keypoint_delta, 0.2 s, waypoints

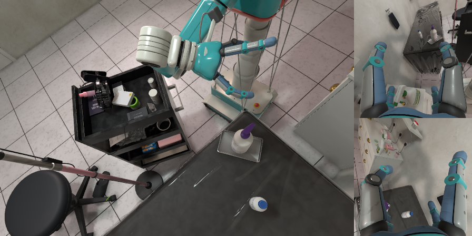R 96 372 262, 93 34 -14, -16 5 -99, 105, tips 0 -59 123, 92 0 112, 0 59 124, -92 0 112. L 634 431 635, -43 41 -80, -90 -30 33, 126, tips 0 73 123, 73 0 123, 0 -73 123, -73 0 123. Camera 1677, -16 91 39, 98 18 0

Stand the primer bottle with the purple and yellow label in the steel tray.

R484518525507496455482504492t500505500i504500496m500489500r496500496 L500500500
